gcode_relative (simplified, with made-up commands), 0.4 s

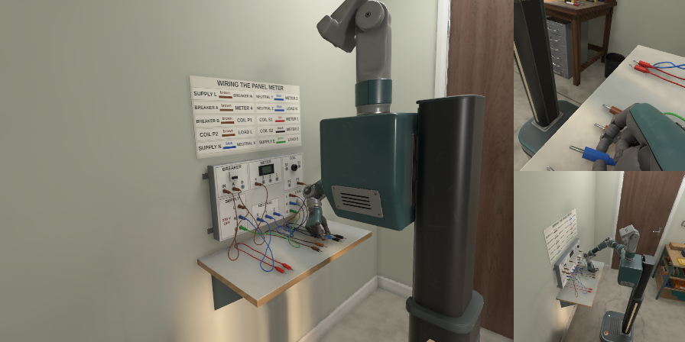R 380 -285 13, -49 -11 -86, -21 98 -1, 0, tips 16 35 106, 19 56 108, 6 45 62, -10 42 56, -21 41 51. Base. Camera -235 580 474, 76 -63 -15, -64 -76 -6

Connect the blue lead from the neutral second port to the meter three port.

G91 G1 X1.0 Y4.4 Z38.3 A-6.8 B-6.4 C12.3 S0.4
M100 (thumb) -0.5 -5.8 3.5
M100 (index) -1.4 4.9 4.2
M100 (middle) 0.0 0.7 -1.1
M100 (ring) 0.1 0.9 -1.7
M100 (little) -0.3 0.6 -1.5
